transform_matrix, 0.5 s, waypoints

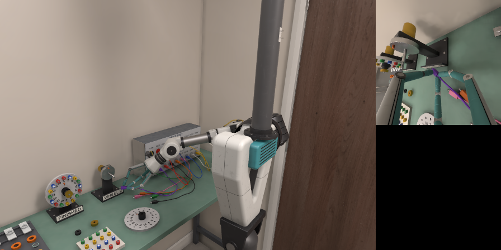R 641 -42 54, 49 56 -67, -44 -50 -75, 12, tips 0 -22 199, 8 2 198, -6 2 198. Base. Camera -272 614 716, 61 -74 -29, -77 -64 2
matrix: 0.755 -0.438 0.489 0.641 -0.656 -0.502 0.563 -0.042 -0.001 -0.746 -0.666 0.054; gripper: 0.012; thumb: 0.000 -0.022 0.199; index: 0.008 0.002 0.198; middle: -0.006 0.002 0.198
base: 0.000 0.000 0.000

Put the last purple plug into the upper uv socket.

matrix: 0.580 -0.542 0.608 0.591 -0.814 -0.384 0.435 -0.137 -0.002 -0.747 -0.664 0.152; gripper: 0.025; index: -0.016 0.000 0.189; middle: 0.018 -0.002 0.188
